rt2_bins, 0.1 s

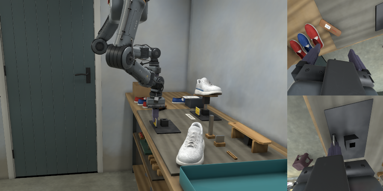R 152 -67 57, 0 0 -100, 100 0 0, 2. L 210 272 199, 0 0 -100, -55 -84 0, 94. Base. Camera -135 -1321 463, 17 96 -21, 99 -17 2

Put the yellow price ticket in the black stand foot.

0 128 128 128 128 128 128 174 128 128 128 128 128 128 0 128 128 128
